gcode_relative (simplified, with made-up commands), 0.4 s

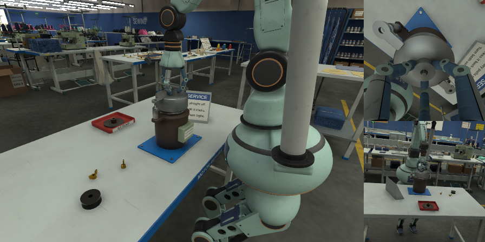R 298 -29 248, 0 0 -100, 4 -100 0, 35, tips 0 -26 146, 21 13 146, -22 13 145. Base. Camera 18 650 467, 29 -85 -44, -94 -34 3

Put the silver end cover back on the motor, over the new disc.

G91 G1 X0.1 Y-0.5 Z-14.6 A0.0 B0.0 C0.0 S20.2
